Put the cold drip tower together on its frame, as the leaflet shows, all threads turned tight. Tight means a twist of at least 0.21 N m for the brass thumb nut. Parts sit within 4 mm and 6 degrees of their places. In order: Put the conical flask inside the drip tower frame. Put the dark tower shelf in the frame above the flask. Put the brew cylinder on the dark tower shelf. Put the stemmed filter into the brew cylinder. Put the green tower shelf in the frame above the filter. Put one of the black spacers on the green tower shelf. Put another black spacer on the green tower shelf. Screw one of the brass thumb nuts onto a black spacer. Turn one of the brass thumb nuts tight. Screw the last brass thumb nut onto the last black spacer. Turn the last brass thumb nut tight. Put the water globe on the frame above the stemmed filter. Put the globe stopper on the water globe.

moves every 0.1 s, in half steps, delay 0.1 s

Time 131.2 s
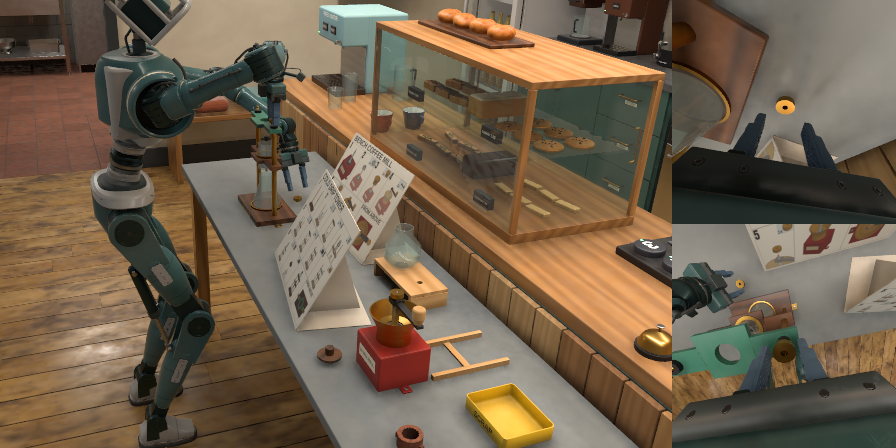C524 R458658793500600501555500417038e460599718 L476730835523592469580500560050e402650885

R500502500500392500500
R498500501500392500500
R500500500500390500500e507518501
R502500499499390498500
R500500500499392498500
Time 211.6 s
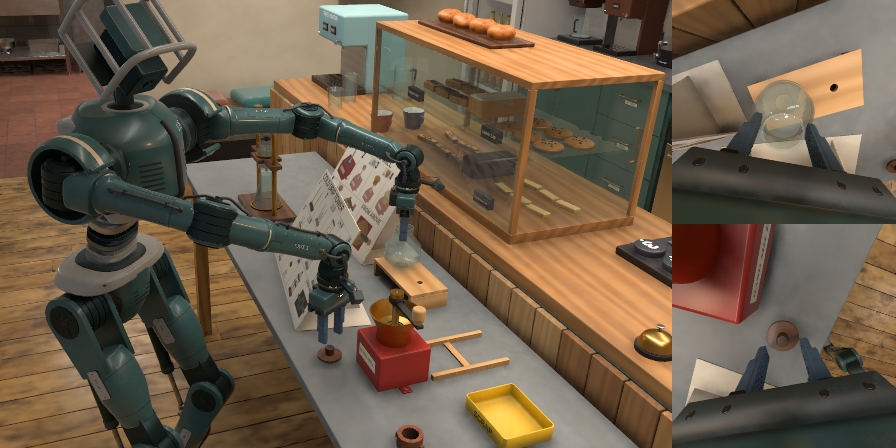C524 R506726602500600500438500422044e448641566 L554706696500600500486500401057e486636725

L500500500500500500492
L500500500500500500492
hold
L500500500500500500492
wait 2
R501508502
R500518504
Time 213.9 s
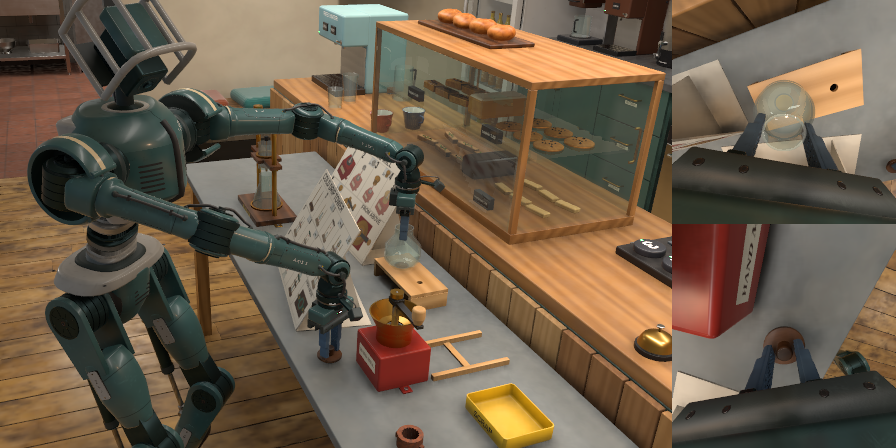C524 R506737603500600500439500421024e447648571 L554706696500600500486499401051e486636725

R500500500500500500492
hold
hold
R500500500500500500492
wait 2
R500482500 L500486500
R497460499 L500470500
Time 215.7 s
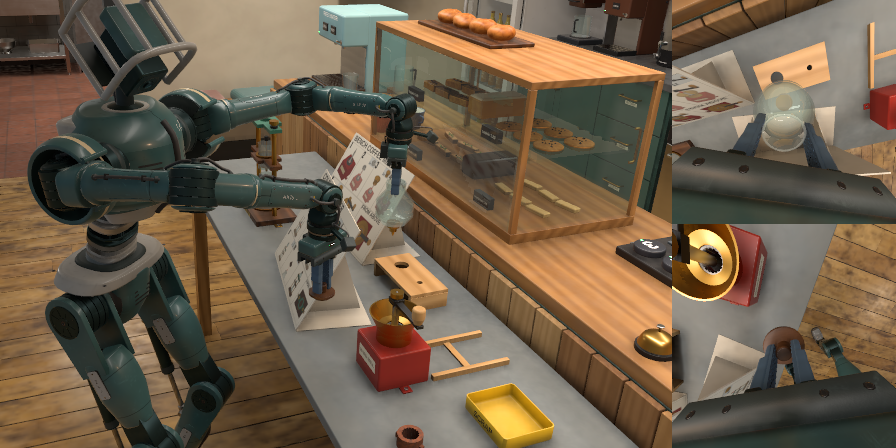C524 R499687596500600500438500422020e441613552 L543665687500600500485500401051e482619731

R491388482e475448485 L442408459497498499500
R490390480e475450490 L439410456
R490390480e474450493 L432416457
R490392480e476452496 L427424455e491462495
R491400482e480458501 L420434454e487456495
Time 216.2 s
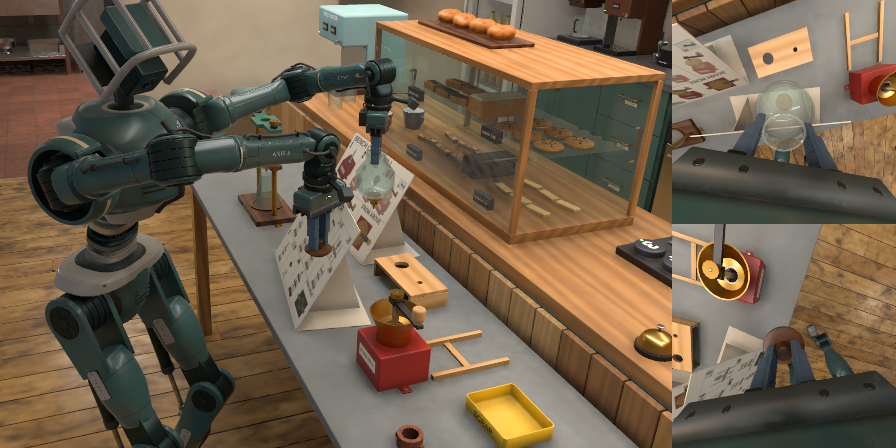C524 R497658591500600500438500421020e434599549 L527642677500600500486500401051e480610732

R493412486e484466503 L414442451e480448496
R494446492e490480503 L407456450e483456497
Re496492502 L403468447e490468494
R501500497500500500500 L400478446e495476489
R502502499 L401482443e497474484
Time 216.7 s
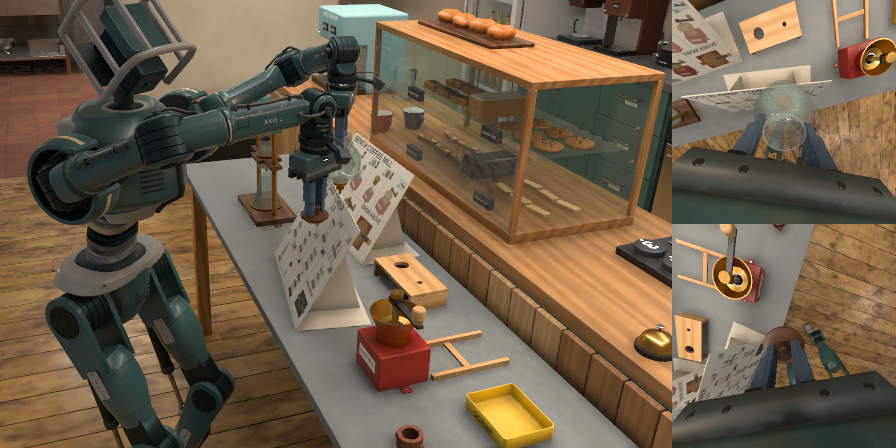C524 R495643589500600500438500421020e432595550 L503631665501600500486500401051e476600730

L400484444e498472479
L400484444e499468471
L400484444e499464465
L400484444e498460459
L408484447e495460458
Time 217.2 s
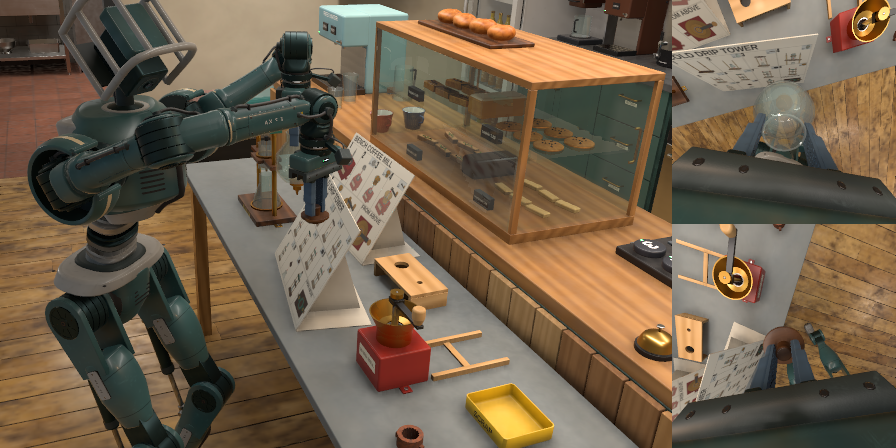C524 R495643589500600500438500421020e432595550 L477627651501600501486501401051e476591722

L420488454e494464461
L451492473e497478475
L481496489e498492492
hold
L502500499498500501500
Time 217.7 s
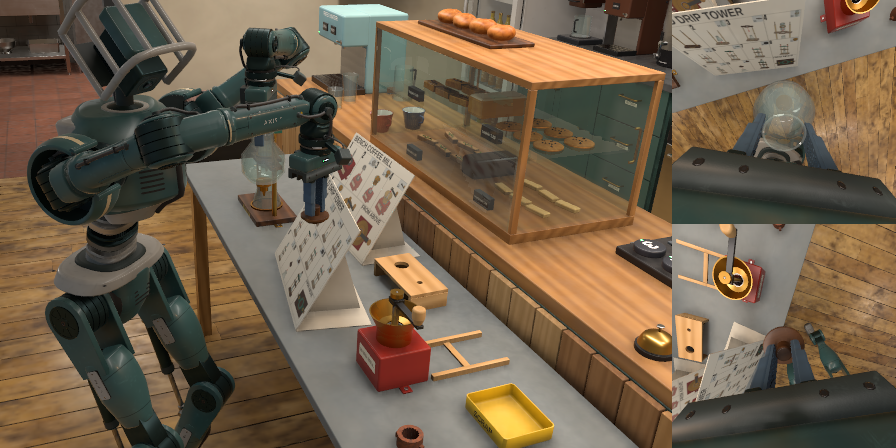C524 R495643589500600500438500421020e432595549 L464625644500600501486501401051e475586717

L501498497 B500500501
B499503507
B498507519
B497512533
B495516547
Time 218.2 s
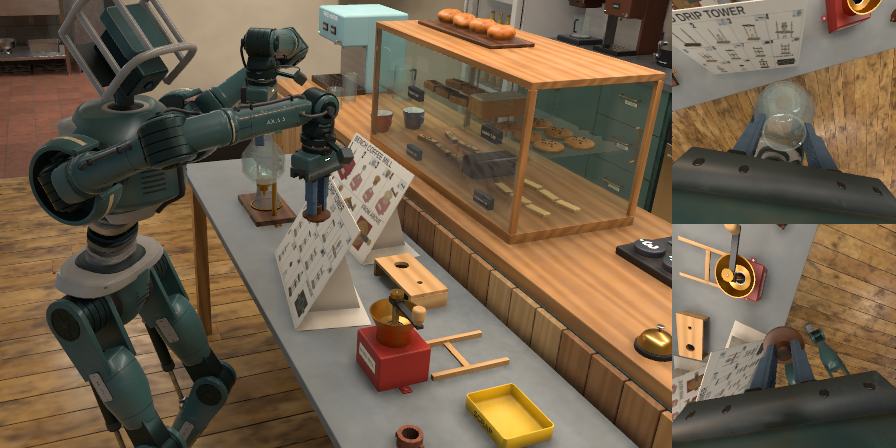C524 R497643594500600500441500419020e437595555 L464625648500600500490500401051e471587724

B494519558
B492522567
B492525573
B491526576
B491526578
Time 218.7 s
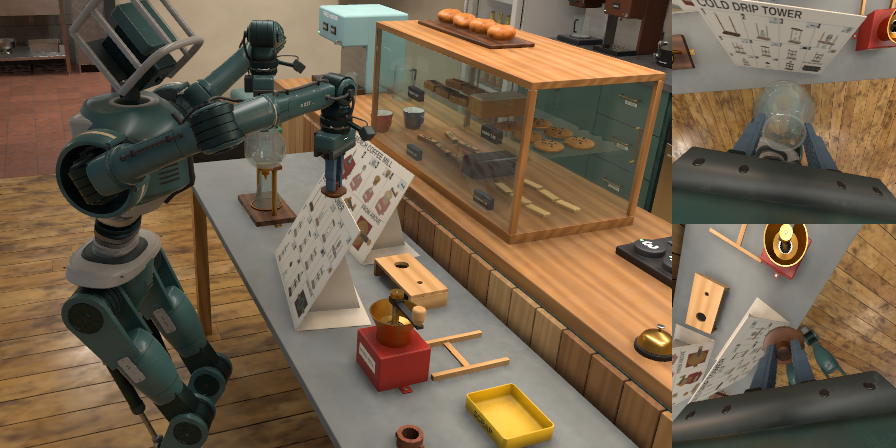C524 R506643633500600500461500408020e457595583 L461625679500600500512500401051e450587755

B491526576
B492524571
B493521564
B494518555
B495515543
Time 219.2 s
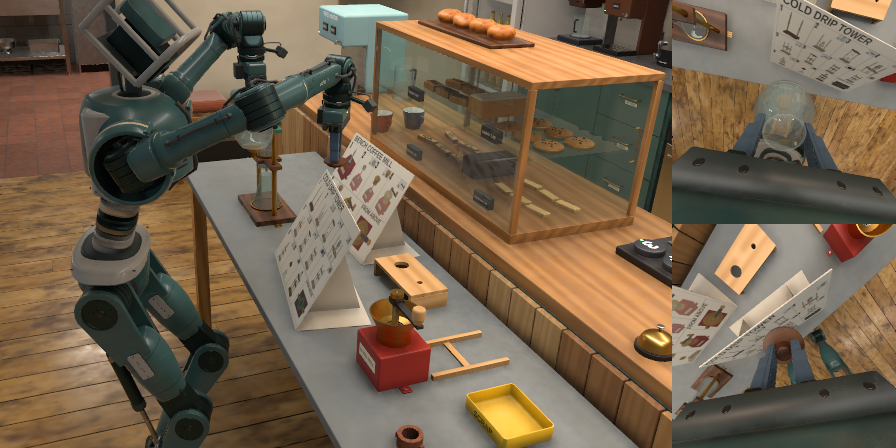C524 R504643679500600500486500401020e469595615 L449625711500600500537500407051e420587781

B497510529
B498505515
B500502505
B501504502
B502509504
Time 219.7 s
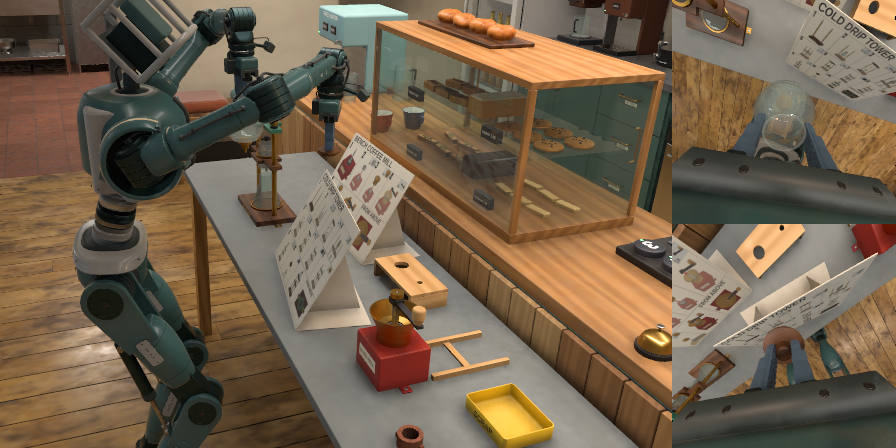C524 R502643691500600500493500400020e471595624 L444625719500600500544500410051e413587786

B502514507
B503518510
B504522512
B504526514
B505530516
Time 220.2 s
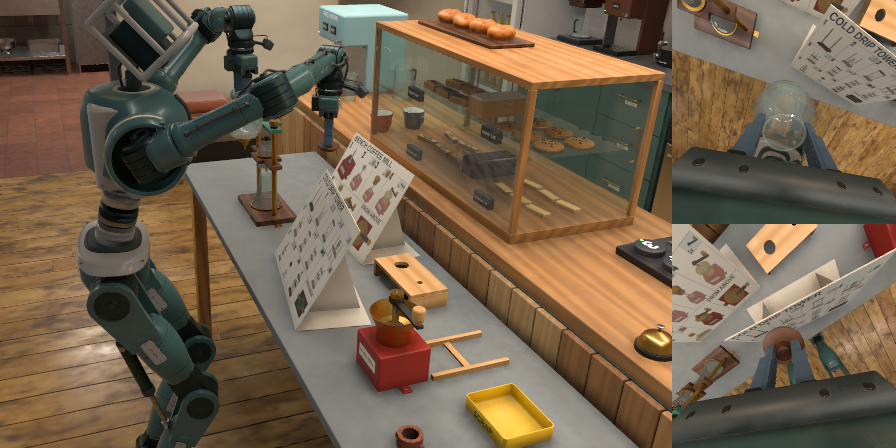C524 R501643704500600500496500400020e472595637 L442625730500600500547500412051e408587797

B505532518
B505535519
B505536519
B506538520
B507539521
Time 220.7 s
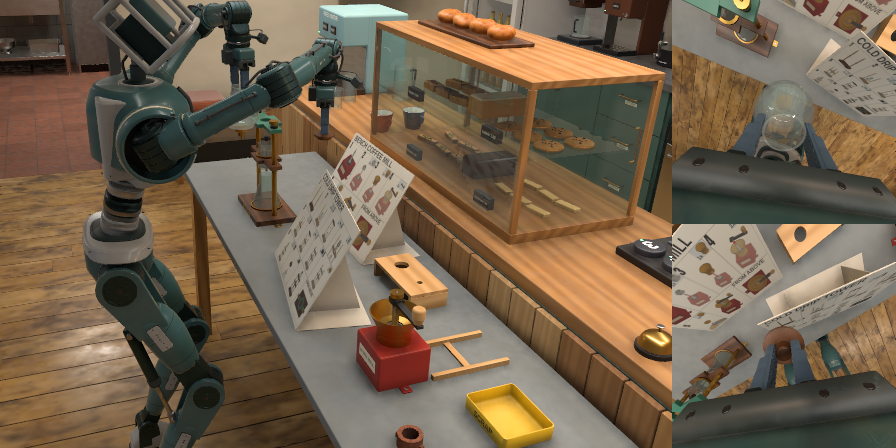C524 R497643730500600500503500400020e473595662 L437625752500600500553500415051e398587817

B507540521
B506540521
B506539521
B506537521
B506536519
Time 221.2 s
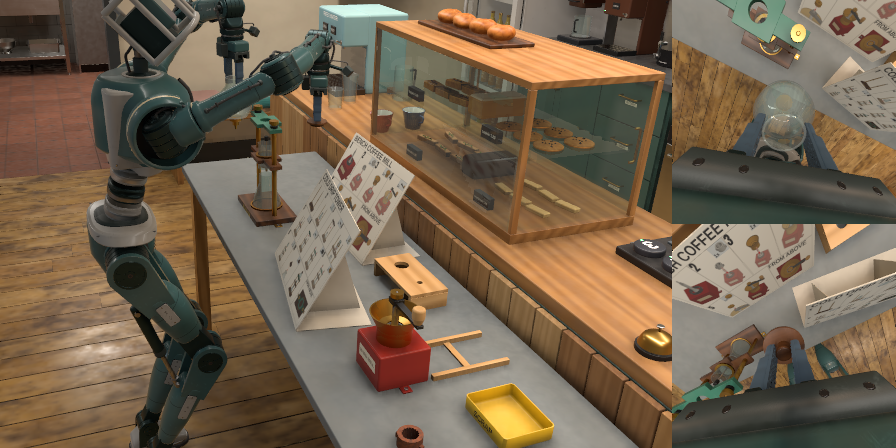C524 R490643760500600500511500401020e472595690 L429625777500600500559500419051e385587839

B505534518
B505531516
B504528515
B504525513
B503521512
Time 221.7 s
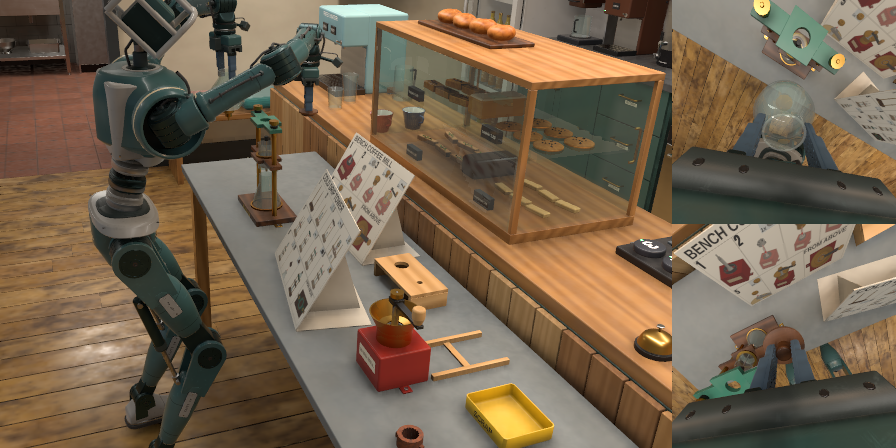C524 R484643783500600500517500401020e470595711 L421625797500600500564500423051e374587855

B503516509
B502512507
B501507504
B501503502
hold
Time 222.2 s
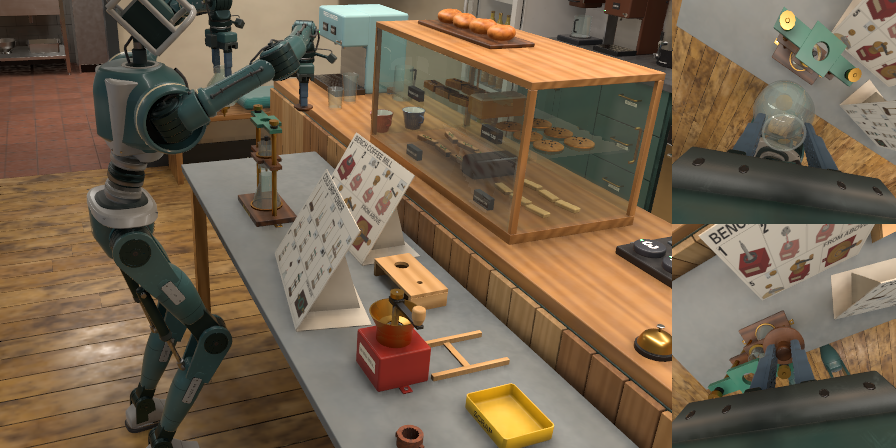C524 R480643793500600500519500402020e469595719 L418625805500600500566500425051e370587861

hold
hold
hold
R516500465 L534484510
R537500431 L571470519
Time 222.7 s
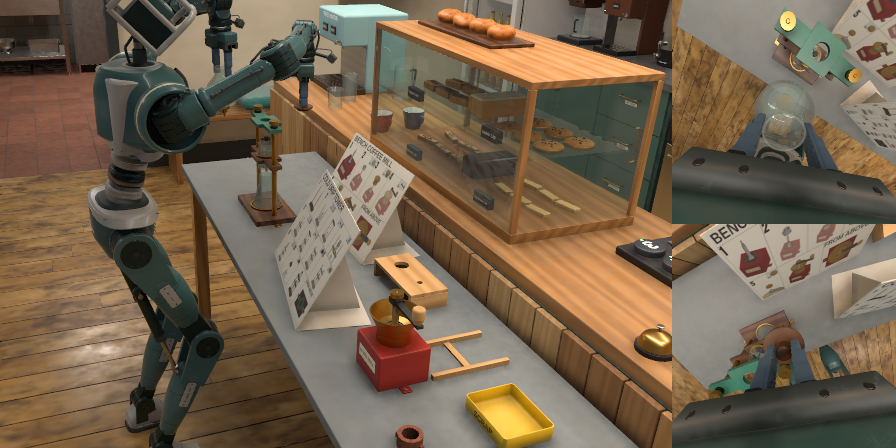C524 R481643792500600500519500402020e469595717 L418625805500600500566500425051e371587860

R549500409 L595466522
R544500416e512502428 L601472524e555492467
R525498450 L601488529e557496466
R507498483 L595508527502500499500e557506470
L567532519
